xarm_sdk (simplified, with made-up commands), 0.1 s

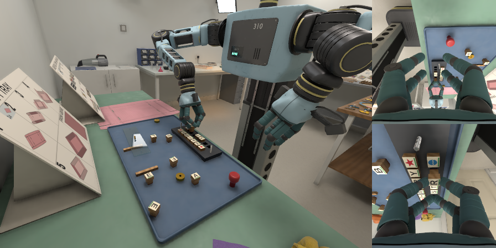R 307 -32 68, -1 42 -91, -100 -2 1, 14, tips 18 -14 130, 19 15 131, -19 5 127, -19 -6 127. L 295 274 168, 0 -34 -94, 100 0 1, 31, tips 19 23 131, 19 -24 132, -19 -23 131, -19 23 131. Base. Camera 671 471 374, -49 -75 -44, -85 52 6
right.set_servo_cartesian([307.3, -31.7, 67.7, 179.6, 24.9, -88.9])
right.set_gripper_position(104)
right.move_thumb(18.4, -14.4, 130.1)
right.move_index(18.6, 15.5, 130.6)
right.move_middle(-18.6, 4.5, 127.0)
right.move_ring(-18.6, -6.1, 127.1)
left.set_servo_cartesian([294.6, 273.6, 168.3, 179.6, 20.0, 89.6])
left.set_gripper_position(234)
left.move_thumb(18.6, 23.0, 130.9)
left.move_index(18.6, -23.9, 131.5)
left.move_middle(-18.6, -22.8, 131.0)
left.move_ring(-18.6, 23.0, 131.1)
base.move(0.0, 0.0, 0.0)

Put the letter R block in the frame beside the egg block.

right.set_servo_cartesian([307.7, -31.8, 65.4, 179.7, 24.9, -88.9])
right.set_gripper_position(0)
right.move_thumb(18.4, 2.7, 123.0)
right.move_index(18.6, -11.5, 116.6)
right.move_middle(-18.6, -10.5, 118.0)
right.move_ring(-18.6, 8.9, 119.1)
left.set_servo_cartesian([294.9, 273.6, 168.2, 179.6, 20.0, 89.6])
left.move_thumb(18.3, 22.7, 130.9)
left.move_index(18.6, -23.5, 131.4)
left.move_middle(-18.6, -22.4, 131.1)
left.move_ring(-18.6, 22.6, 131.2)
base.move(0.0, -0.1, 0.0)
